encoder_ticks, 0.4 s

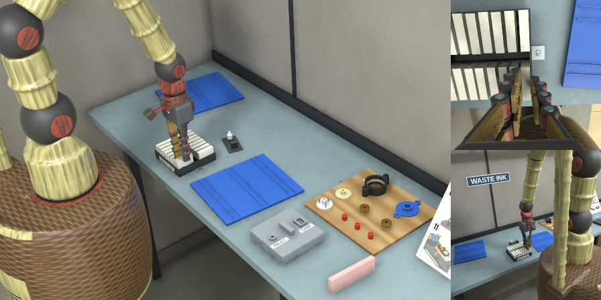R joints 5 -4 49 115 2 20 5, 386 -28 65, 1 1 -100, -21 -98 -1, 11. Torso joints 250. Base. Camera -620 -1279 1171, 56 60 -57, 68 -72 -9
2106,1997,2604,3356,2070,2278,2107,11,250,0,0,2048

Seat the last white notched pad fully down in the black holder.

2105,1992,2601,3360,2069,2281,2108,26,250,0,0,2048
